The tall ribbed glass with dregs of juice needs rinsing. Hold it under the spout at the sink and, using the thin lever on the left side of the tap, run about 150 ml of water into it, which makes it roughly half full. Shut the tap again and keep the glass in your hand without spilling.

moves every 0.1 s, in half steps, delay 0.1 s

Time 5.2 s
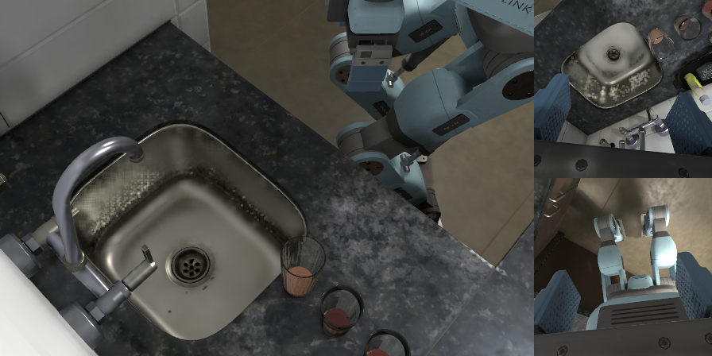C559 R510638510500600500496500600094e509605610 L531635374500600500504500400094e624612347

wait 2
L497506497498502499500
L491512494494508500500
L487520490491512501500e488514493
L482528486487516501500e483522489
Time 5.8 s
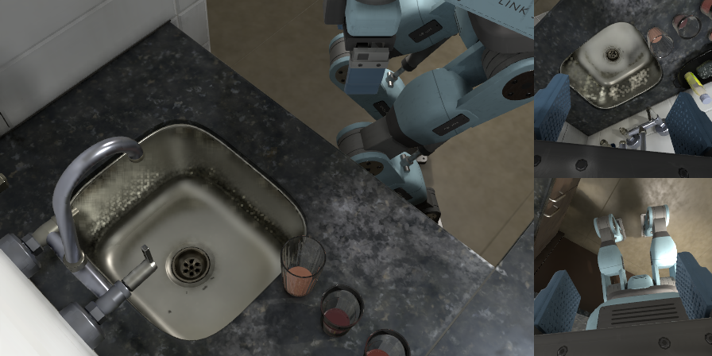C559 R510638510500600500496500600094e509605610 L530637374500600498501498400094e624612347

L479536481483520500500e478524489
L476544480480524501500e477528489
L469548479478528502500e475534488
L468552477474532501500e473538487
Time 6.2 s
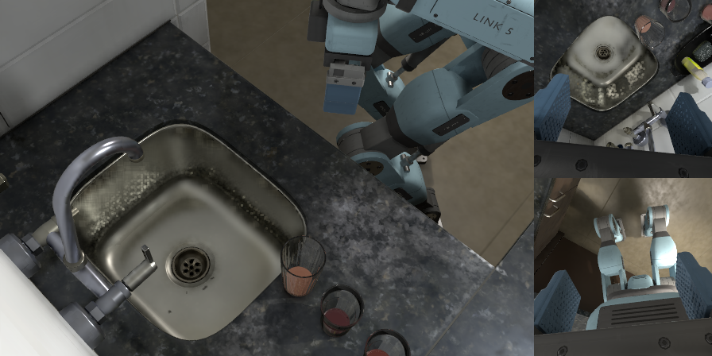C559 R510638510500600500496500600094e509605610 L526644370498599486486486402094e619618344

L466556476471536497500e471544486
L465556475469538496500e467552487
L465558475467540498500e473560487
L466558478465542497500e476558490
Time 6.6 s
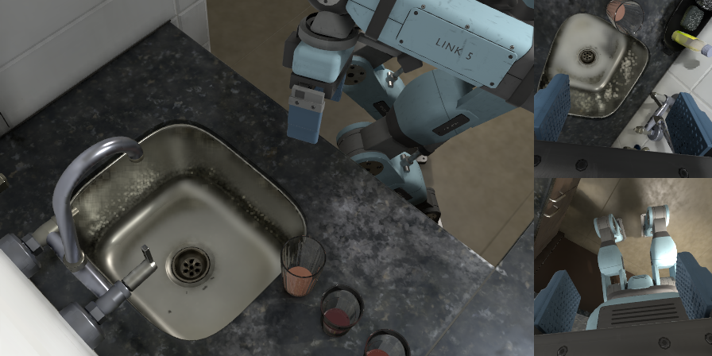C559 R510638510500600500496500600094e510605610 L518657364493594466460466415094e612628341

L467558480463542496500e477562493
L468554483461540495500e481574493
L474552485460540493500e484576496
L477548487460538493500e491578501
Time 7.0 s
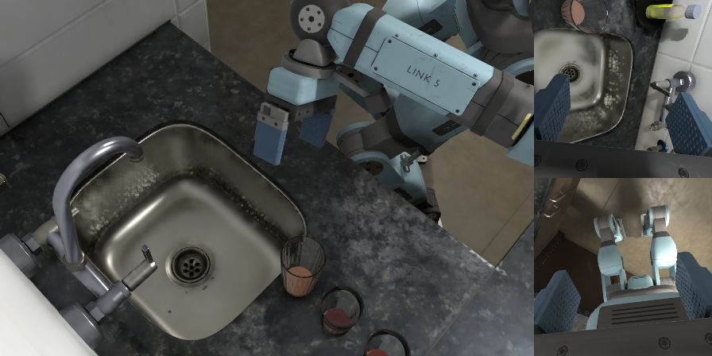C559 R510638510500600500496500600094e509605610 L511669360482582445436448444094e607642339

L482542491458536492500e497578503
L490538494457532489500e502574505
L497544497458530488500e509580510
L506558496460526482500e518584514
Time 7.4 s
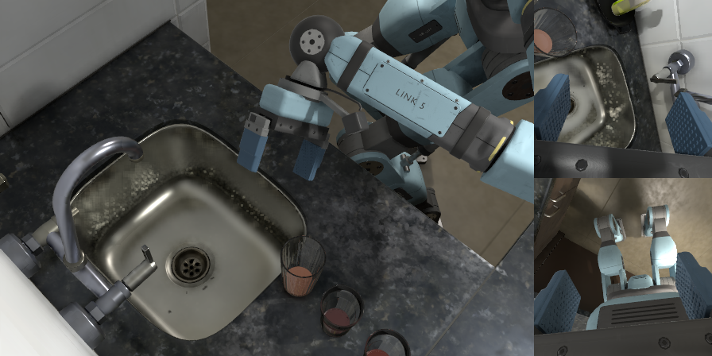C559 R510638510500600500496500600094e510605610 L507679357470563428421442482094e607659340

L514566497459524478500e528584517
L520562497462520476500e533578520
L528554500462516476500e536572523
L533546502464514477500e542566525
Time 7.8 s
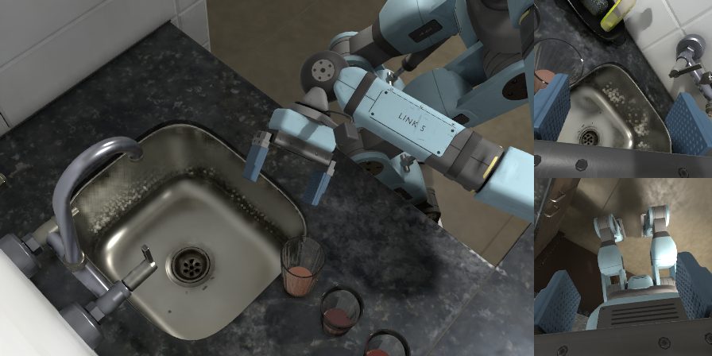C559 R510638510500600500496500600094e509605610 L509692357464545418412455514094e612677344

L536542501466512476500e545558526
L536534501470508478500e544550526
L537528504471504480500e540542524
L535522505474504483500e538534524
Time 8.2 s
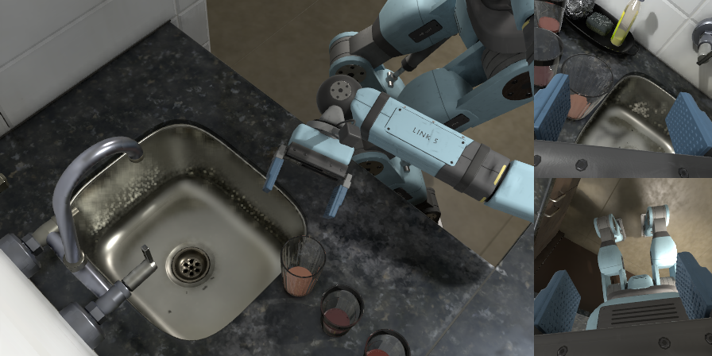C559 R510638510500600500497500600094e510605610 L517702357463530412408478531094e622690349

L531518504478502485500e535528520
L527514502482500486500e528522517
L521510502487500489500e523516513
L514506503492500493500e516510508
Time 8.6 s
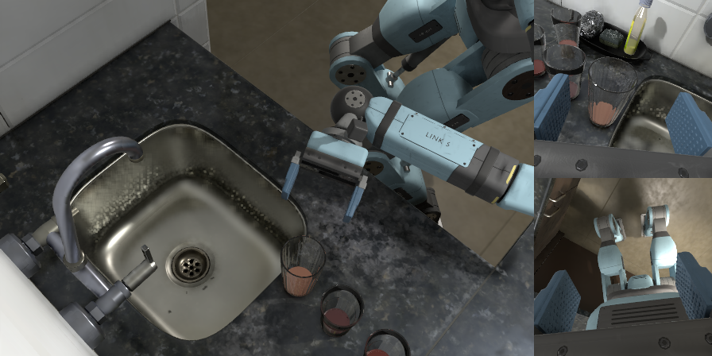C559 R510638510500600500496500600094e509605610 L524706358464518408407495535094e629697354

L508504501495500496500e509506506
hold
L500500500
hold
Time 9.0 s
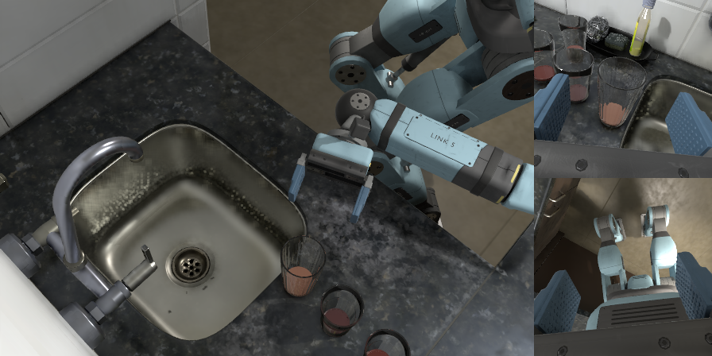C559 R510638510500600500496500600094e509605610 L526707358465516408407500536094e632698355

hold
L498512495500500500487
L494528487
L489548479
L486562471502500501500
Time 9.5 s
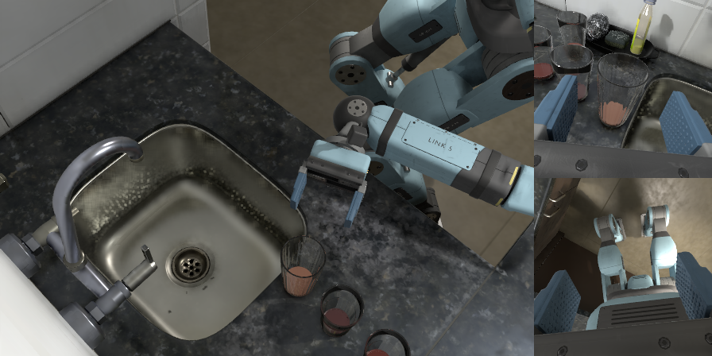C559 R510638510500600500497500600094e510605610 L525711356465516408407500536081e632699356

L483568466
L484566464
L483554461
L482540459503502499500
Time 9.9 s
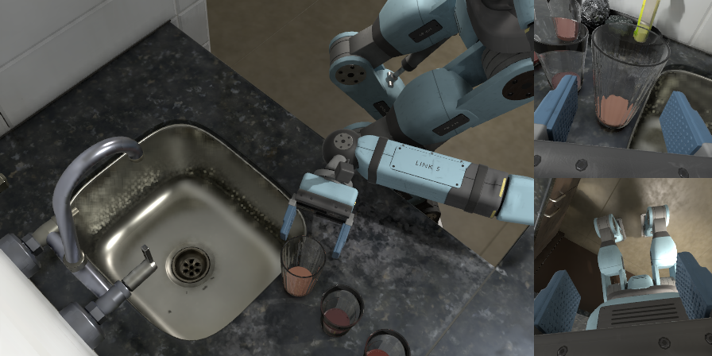C559 R510638510500600500496500600094e510605610 L522725349465516408406500535081e631702358

L484526459
L487514463
L489508472500500500500
L493504484
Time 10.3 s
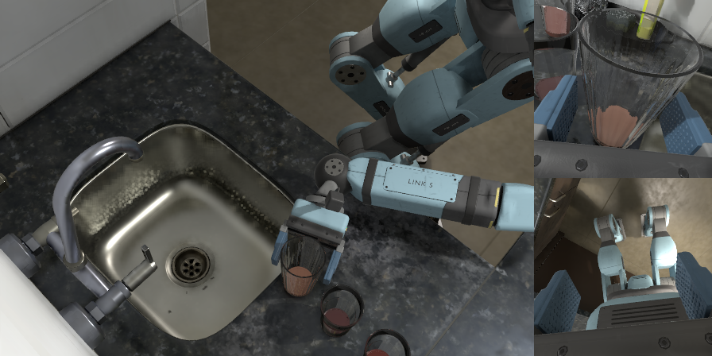C559 R510638510500600500496500600094e510605610 L518730340465517408407500536081e630703357

L497500492
hold
hold
L500500500500500500460
L500500500500500500460
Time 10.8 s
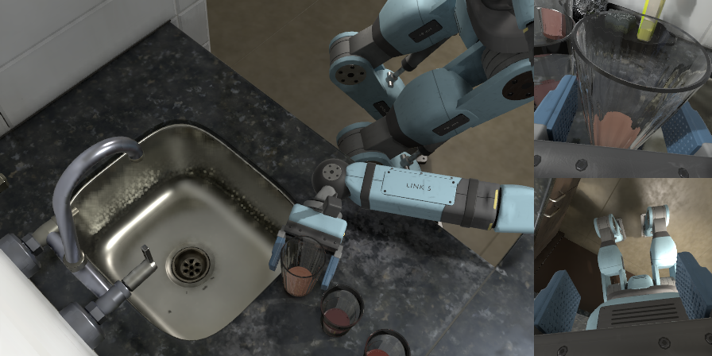C559 R510638510500600500497500600094e510605610 L518731338465517408407500536081e629702357

L500500500500500500460
L500500500500500500460
L500502500500500500490
L500500500500500500490
L500500500500500500490
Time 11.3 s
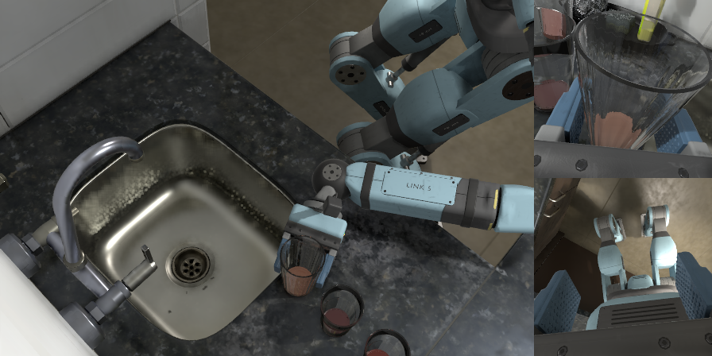C559 R510638510500600500496500600094e509605610 L518731338464517408407500536063e629702357

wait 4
L496488500500502500500
L490474503500506500500
L481456505500514500500
L470444510501524498500
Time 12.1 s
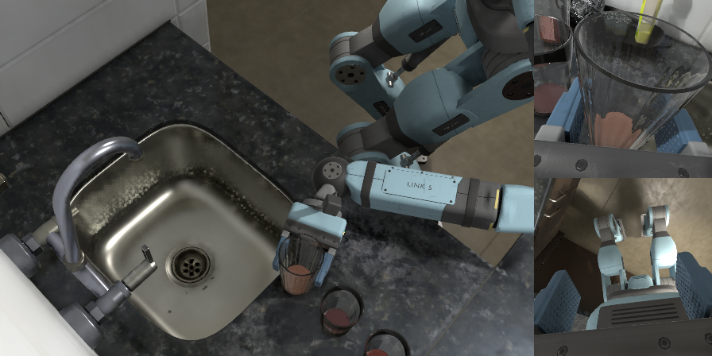C559 R510638510500600500496500600094e509605610 L517728338463517409407500538063e629701356

L456442519500536500500
L443448525500544500500
L433452527500548500500
L429454532500552500500
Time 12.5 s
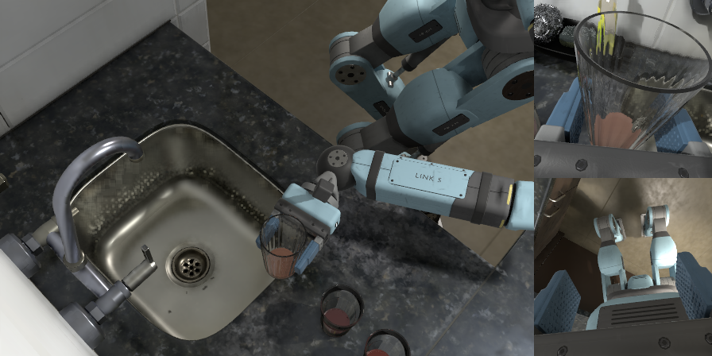C559 R510638510500600500497500600094e510605610 L507716342441518421420500560063e628689350

L433456534500554500500
L435460535500554500500
L436466533499554502500
L437474529500552500500
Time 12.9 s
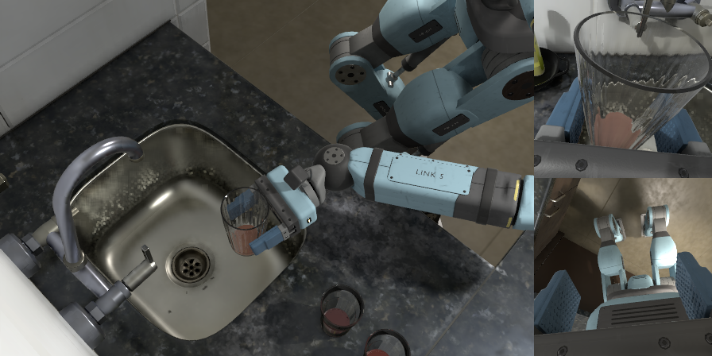C559 R510638510500600500497500600094e510605610 L492707349415518451450500587063e625676345

L439478530500552500500
L441480530500554500500
L443482529500554500500
L446482528500552500500
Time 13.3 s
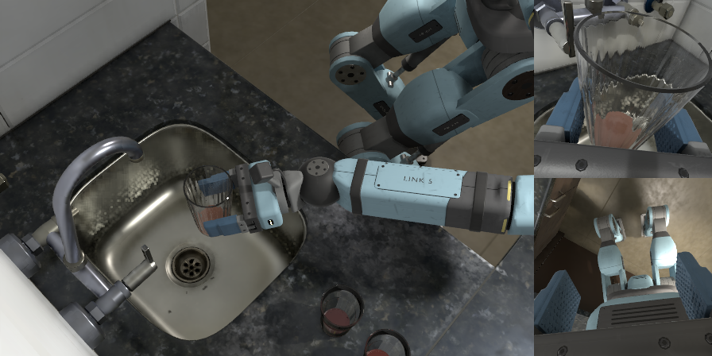C559 R510638510500600500496500600094e509605610 L478702356402518488488500599063e619669342

L451484526500548500500
L454486523502544501500
L456486519502546501500
L457486517500550500500e441556518
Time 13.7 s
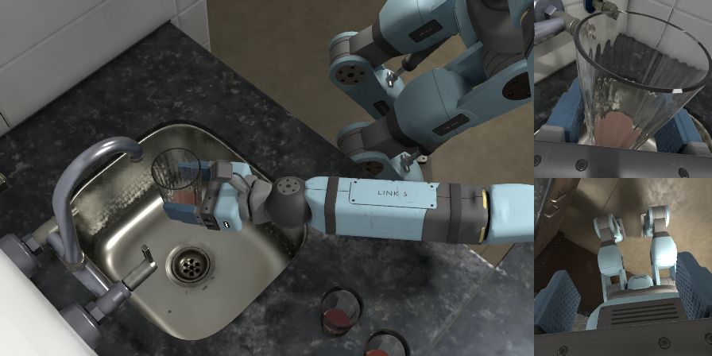C559 R510638510500600500496500600094e510605610 L467698362405518524525500597063e610674342

L458490507503550499500
L466494493503548497500
L477492487503542499500
L485494490503530499500
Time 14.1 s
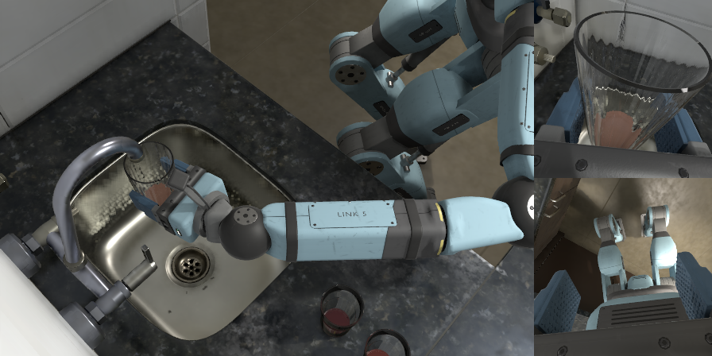C559 R510638510500600500496500600094e510605610 L458696363421518558559498581063e595685347

L491496494503518499500
hold
hold
hold
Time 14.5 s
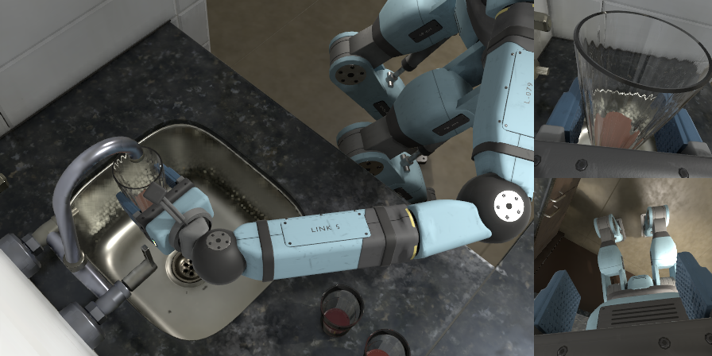C559 R510638510500600500497500600094e510605610 L456696362431517570571496570063e586688350

hold
L499500497
L496500494
L494498493
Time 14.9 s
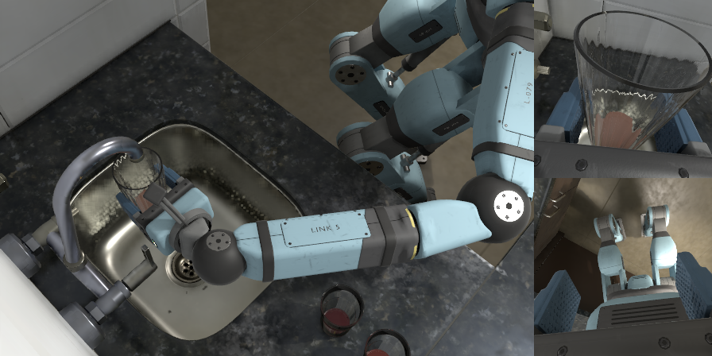C559 R510638510500600500497500600094e510605610 L456696361431517570571496571063e586688350

L493498495
L495500496
L498500495
L497498497
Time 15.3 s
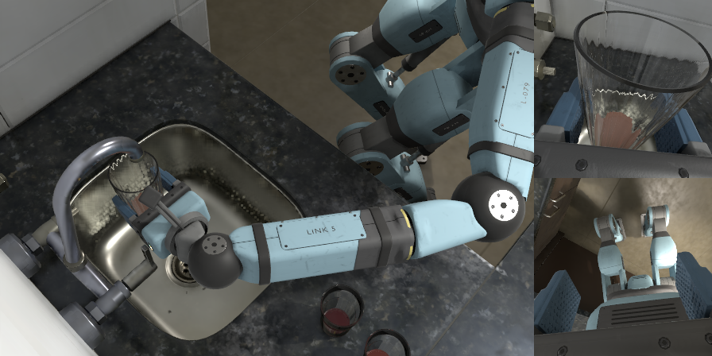C559 R510638510500600500496500600094e509605610 L455696360431517570571496571063e584688350

L497498497
L497498497
L497498497
L497498497
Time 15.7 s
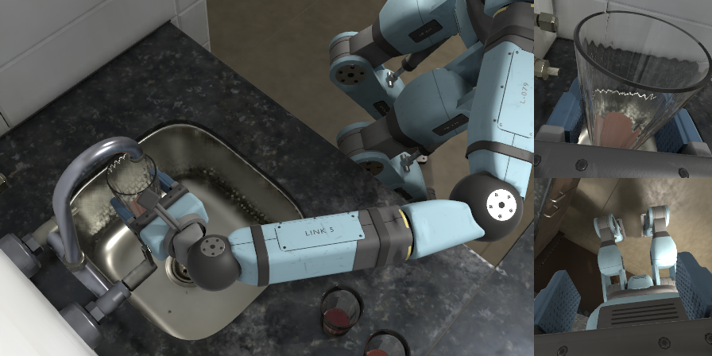C559 R510638510500600500496500600094e509605610 L454696359431517570570496571063e584688350

L497498497
L496498494
L496498494
L500500500500502500500
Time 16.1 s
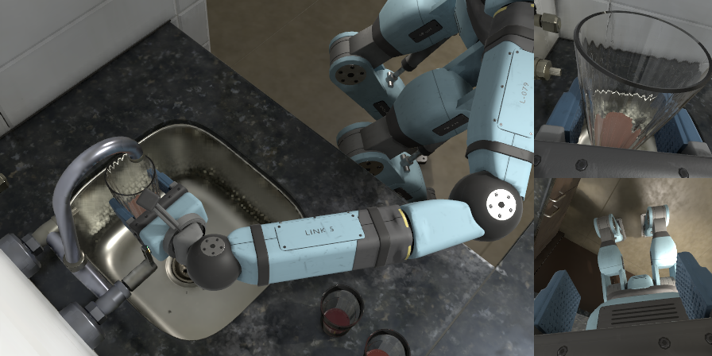C559 R510638511500600500496500600094e510605610 L454696359430517569569496572063e584689351

L502500501
hold
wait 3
L499498497500502500500
L496498494
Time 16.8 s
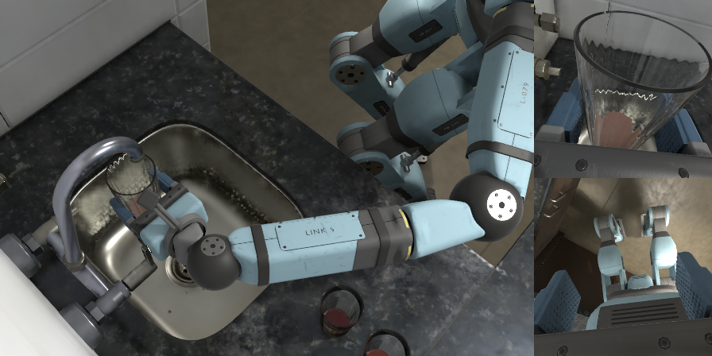C559 R510638510500600500497500600094e509605610 L454696359430517569570496571063e584688351

L498498493
L501498492
L504500489
L508500486
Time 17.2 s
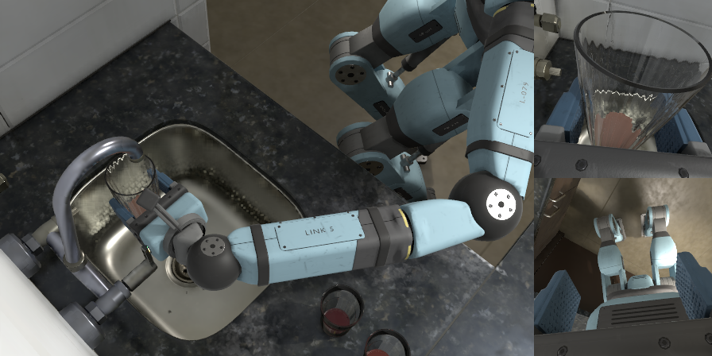C559 R510638511500600500497500600094e510605610 L454696359430517569570496572063e584689351

L510500480
L511502478
L513504479
L510504480
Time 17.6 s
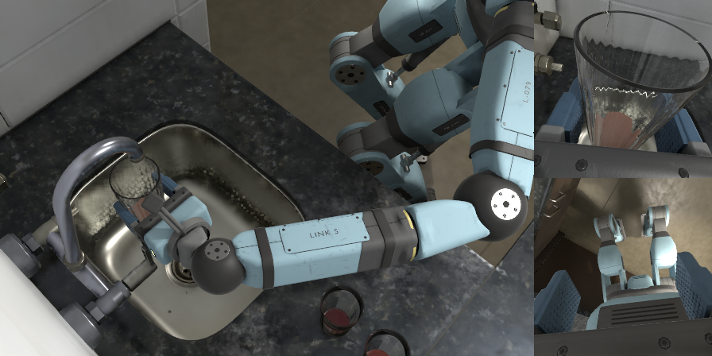C559 R510638511500600500496500600094e510605610 L456696358430518569570497571063e585688350

L506504485
L503502488
hold
hold
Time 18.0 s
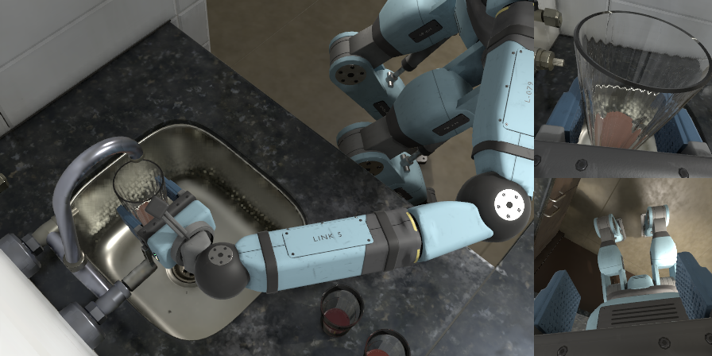C559 R510638511500600500496500600094e509605610 L457696356430518570570497571063e586688350

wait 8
L504498501
L505494510
L502490518
L498486523
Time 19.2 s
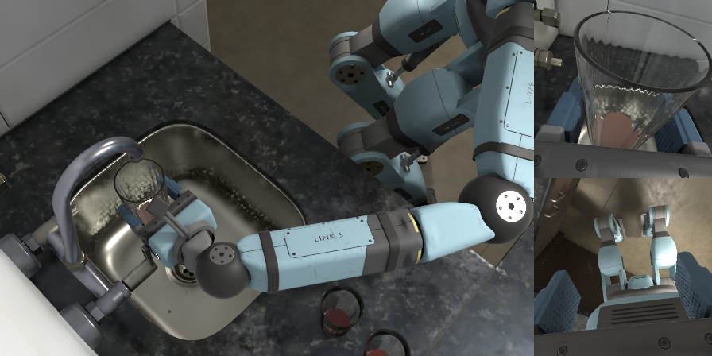C559 R510638510500600500496500600094e509605610 L457696357431517570570496571063e587687349

L493488519
L490492513
hold
L499498502
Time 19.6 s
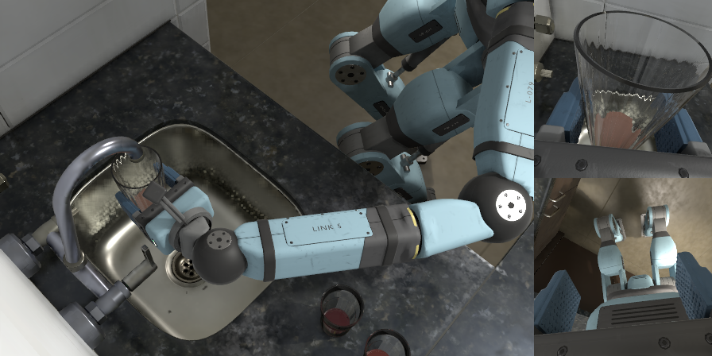C559 R510638510500600500496500600094e509605610 L456694361431517570570496571063e586687349

hold
hold
L493500497
L486500492
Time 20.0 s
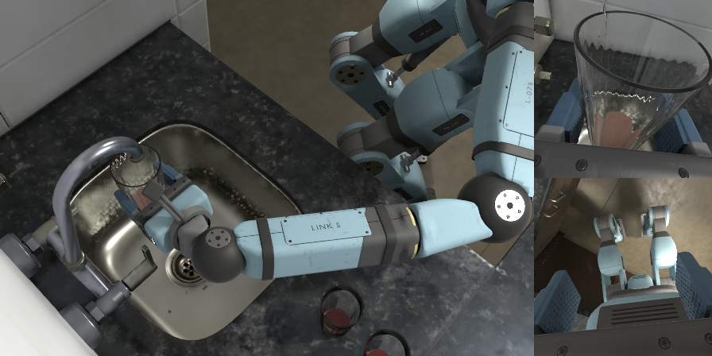C559 R510638510500600500497500600094e510605610 L456693361431517570570496571063e586687349

L487500490
L489498489
L489498489
L490498487
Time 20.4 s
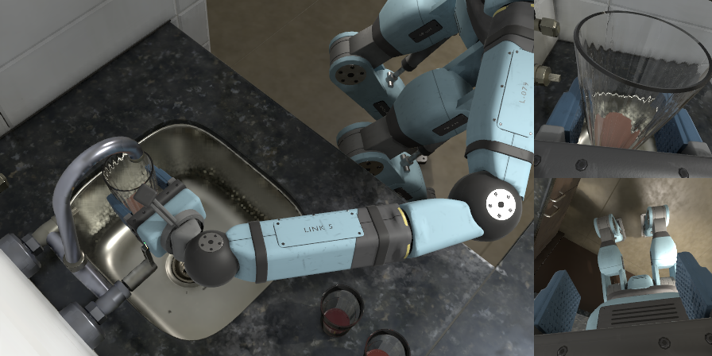C559 R510638511500600500496500600094e509605610 L453694360430517569570496572063e583688350

L492500486
L497500486
L503500482
L507500477
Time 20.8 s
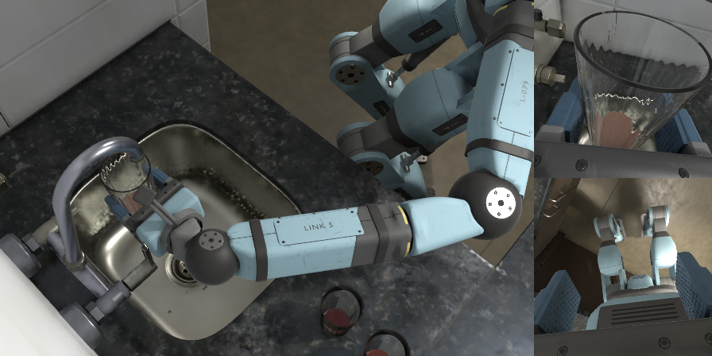C559 R510638511500600500496500600094e510605610 L452693359428517567568496573063e583688351

L511500472
L512502468
L512504468
L512506468
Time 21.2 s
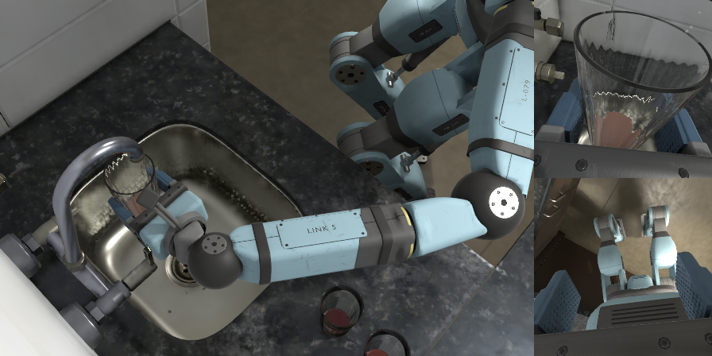C559 R510638511500600500497500600094e509605610 L454693358429517568569496573063e584688350

hold
hold
L500502478500506500500
hold
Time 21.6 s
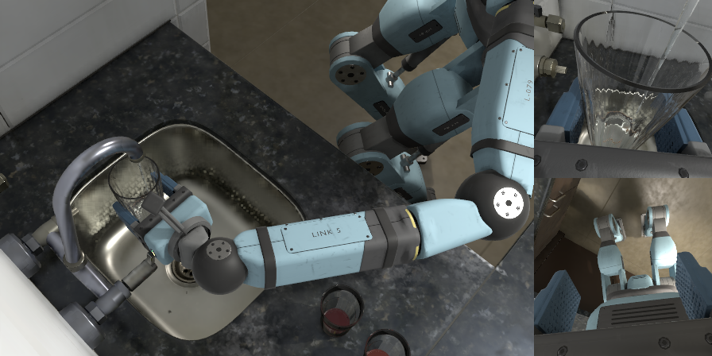C559 R510638511500600500496500600094e509605610 L456694357429517568569496572063e585687350

hold
hold
hold
hold
